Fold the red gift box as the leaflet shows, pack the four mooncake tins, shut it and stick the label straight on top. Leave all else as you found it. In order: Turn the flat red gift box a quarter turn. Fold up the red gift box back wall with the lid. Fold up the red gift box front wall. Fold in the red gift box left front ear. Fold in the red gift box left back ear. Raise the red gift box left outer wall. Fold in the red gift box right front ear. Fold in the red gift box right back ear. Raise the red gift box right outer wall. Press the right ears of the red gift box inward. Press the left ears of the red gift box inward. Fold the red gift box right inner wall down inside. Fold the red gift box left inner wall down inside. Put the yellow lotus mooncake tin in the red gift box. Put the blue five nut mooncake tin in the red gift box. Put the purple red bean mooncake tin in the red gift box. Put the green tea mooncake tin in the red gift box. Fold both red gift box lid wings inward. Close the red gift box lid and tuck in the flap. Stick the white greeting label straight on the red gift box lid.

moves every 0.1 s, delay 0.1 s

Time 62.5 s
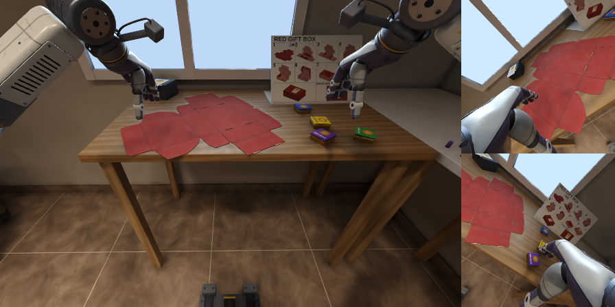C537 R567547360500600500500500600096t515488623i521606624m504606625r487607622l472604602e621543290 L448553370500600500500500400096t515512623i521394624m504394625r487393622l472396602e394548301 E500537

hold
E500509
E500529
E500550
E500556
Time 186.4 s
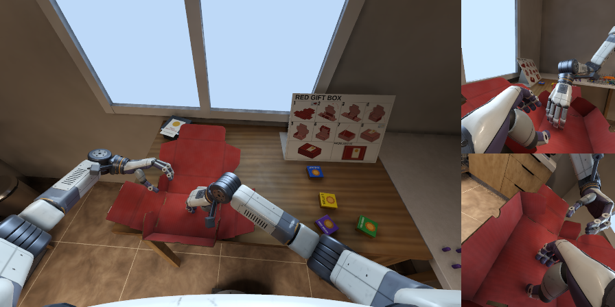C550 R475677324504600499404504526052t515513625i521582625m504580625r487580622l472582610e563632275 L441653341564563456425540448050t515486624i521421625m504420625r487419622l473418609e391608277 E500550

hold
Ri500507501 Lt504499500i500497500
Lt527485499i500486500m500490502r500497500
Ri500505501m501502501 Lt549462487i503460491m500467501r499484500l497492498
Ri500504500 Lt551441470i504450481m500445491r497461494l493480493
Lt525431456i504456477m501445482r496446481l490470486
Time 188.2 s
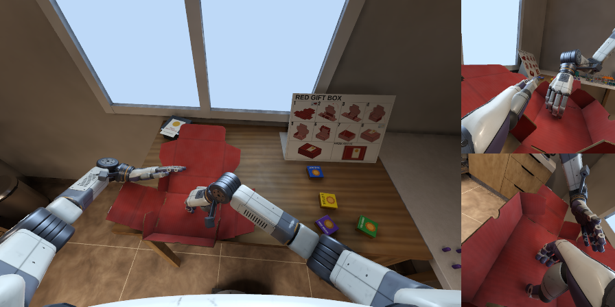C550 R474677324504600499404504526053t515513625i521581626m504581625r487580622l472582610e563632275 L440665339564559450424536446030t557397574i527357597m504346602r483355598l460380589e399611282 E500550

Ri500499500 L500511490516500499500t496499500l500497496
L500511489519500498500t496499500e487504477
L500511488519499498500t501500500l500498496
L499511488518499498500l499498496
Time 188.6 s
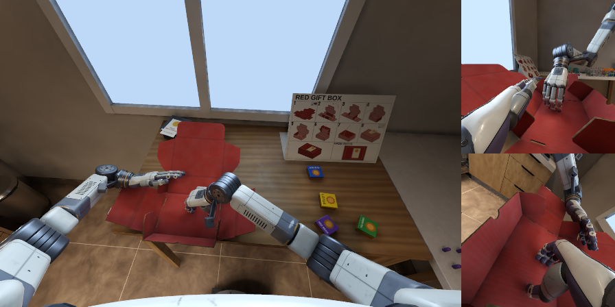C550 R474677324504600499404504526052t515513625i521581625m504580625r487580622l472582610e563633275 L440669336565566462425547453028t553395574i527357597m504346602r483355598l461378587e396614276 E500550

Ri500498501 L499511486516500498500
L500510483512500498500l499499497
Ri500498500 L500508481508500499500l499499497
L500507480l499500497
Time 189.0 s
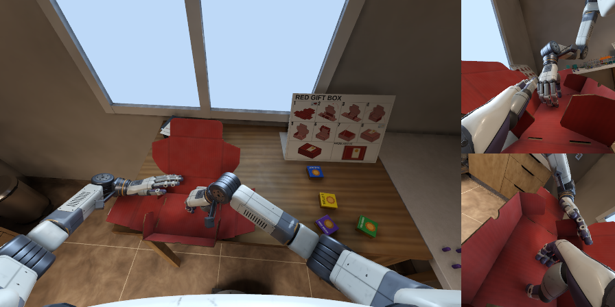C550 R474677324504600499404504526052t515513625i521581626m503580625r487580622l472582610e563633275 L440672331567572479426559466029t556396574i527357597m504346602r483355598l461377585e391615265 E500550

Rm501500500 L499507481
Ri500497500 L499507482l499501499
L500507483l499501499
Rm501500501 L500507482l499500499
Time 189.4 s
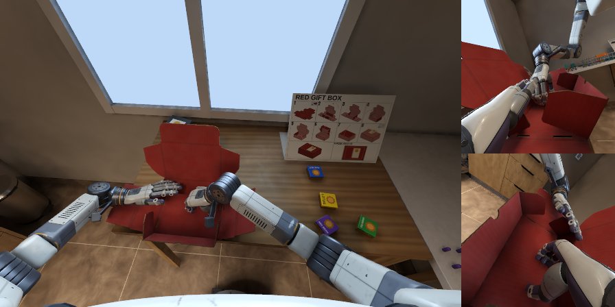C550 R474677324504600499404504526052t515513625i521580625m504580625r487580622l472582610e563632275 L440674325566572481426559467029t556396574i527357597m504346602r483355598l460376582e389615260 E500550

L500507485
L499505492l500500501
L500503498
Ri500497501 L500502500l500501503
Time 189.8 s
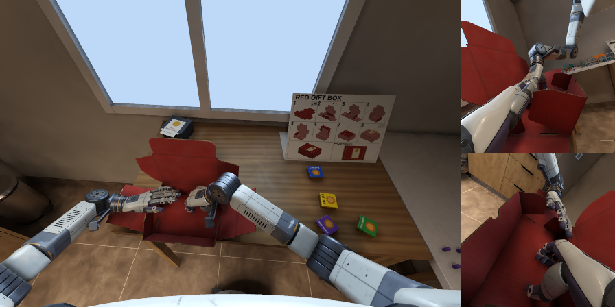C550 R474677324504600499404504526052t515513625i521580625m504580625r487580622l472582610e563632275 L440676319567572481426559467029t556396574i527357597m504346602r483355598l459376581e388616256 E500550

hold
hold
Ll500502503
R504507499i500496500 L500502501497500500500
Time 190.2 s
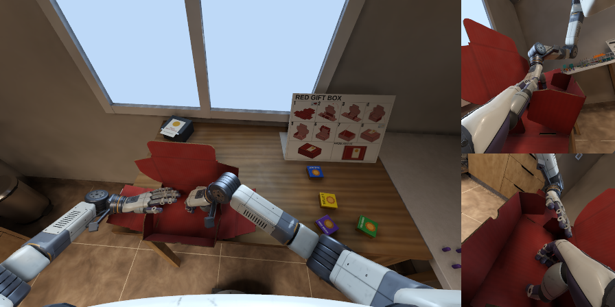C550 R474677325504600499404504526052t515513625i521580626m504580626r487580622l472582610e563632275 L440675319567572481426559467029t556396574i527357597m504346602r483355598l460376582e388616255 E500550

R502497497499502498500m499500500 L500502499493500500500l500502503
R499486493500504499500 L500502498490501501500l499502503
R498478484502509502500 L500502498491501501500
R498477474503513505500i500502500 Ll497503504
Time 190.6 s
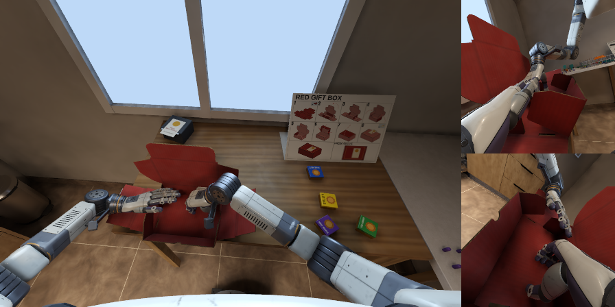C550 R474675323505600499404505528050t515513625i521577626m504580626r487580622l472582610e563633274 L440675318566571478426558465029t556396574i527357597m504346602r483355598l462376583e387615255 E500550

R500480467504515507500 L500505500495500500500
R499480467504516507500i500503500 Ll497504505
R499480467505516507500
R499480467505516508500 Ll496505505
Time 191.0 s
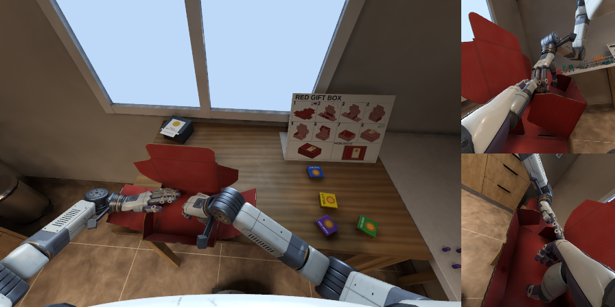C550 R473665311496600505412494548051t515513625i521579626m504580626r487580622l472582610e566639257 L439674319566571476426557464029t556396574i527357597m504346602r483355598l462376584e387615256 E500550

R499480467505516508500 Ll496504504
R499480467504516508500
R499480468504516507500 Ll496503503
R500486471504514506500
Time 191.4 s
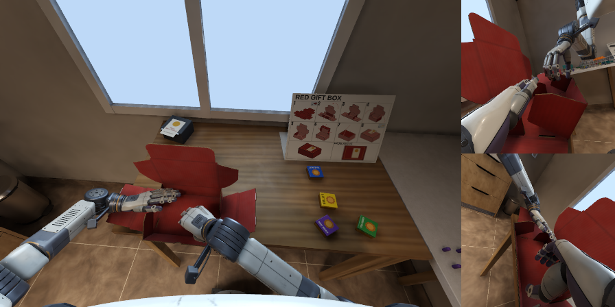C550 R473657298487598513426481565051t515513625i521580626m504580626r487580622l472582610e566641237 L439674319566571476426557465029t556396574i527357597m504346602r483355598l461377585e387615256 E500550

R499505481503509504500
R499525495 Ll496504503
R500535509500501500500
R499530517
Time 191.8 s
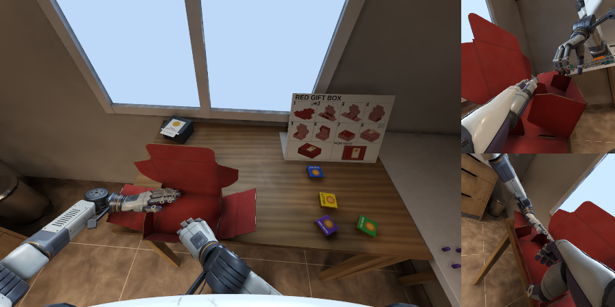C550 R473658291483597518434476571051t515513625i521580626m504580626r487580622l472582610e566640227 L439674319566571476426557465029t556396574i527357597m504346602r483355598l460378586e387615257 E500550

R493516522 Ll497502502
R487502523
R482493523
R481491523 Ll497503504
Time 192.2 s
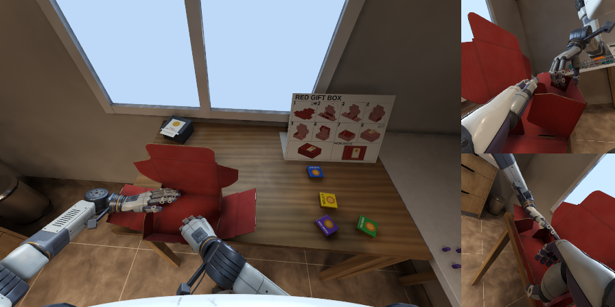C550 R470665299484597518435476572052t515513625i521580626m504580626r487580622l472582610e563641233 L439674319566571476426557465029t555396574i527357597m504346602r483355598l460377585e387615256 E500550

R480492524
R482494522t499502500 Ll497503504
R488497515 Ll498505505
Rt499503500 Ll498506506
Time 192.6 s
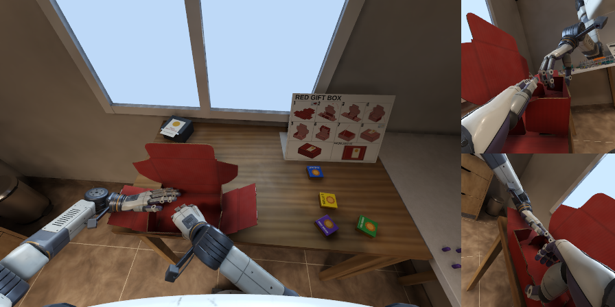C550 R464662306484597518435476572053t516512625i521580626m504580626r487580622l472582610e556641239 L439674319566571477426557465029t555396574i527357597m504346602r483355598l460376584e387615256 E500550

Rt499504500 Ll497504504
Rt499504499 Ll497502502
Rt499505499
L500511499498498499500l497502501
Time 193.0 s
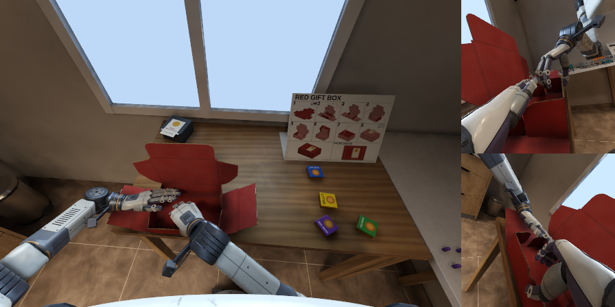C550 R463662307484597518435476572052t515512625i521580626m504580626r487580622l472582610e555641240 L439674319566572477426557465029t555396574i527357597m504346602r483355598l460378587e387615256 E500550

R499501502 L501514501504496499500l498506505e503504497
L502516503509495499500l497503502
L502517504511496499500
L502516504510497498500l497501499
